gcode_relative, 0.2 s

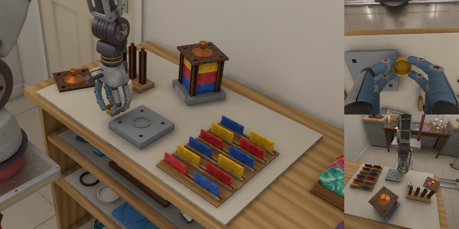R 617 70 929, 0 1 -100, 1 100 1, 23, tips 19 -18 147, 18 21 146, -18 22 146, -18 -19 146. Camera -44 -733 1624, 62 54 -57, 68 -73 5

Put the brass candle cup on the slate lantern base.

G91 G1 X17.7 Y-41.8 Z3.3 A0.0 B0.0 C0.0 S7.7
M100 (index) 0.0 -0.9 -0.2
M100 (middle) 0.0 -1.0 0.0
M100 (ring) 0.0 1.8 -0.7
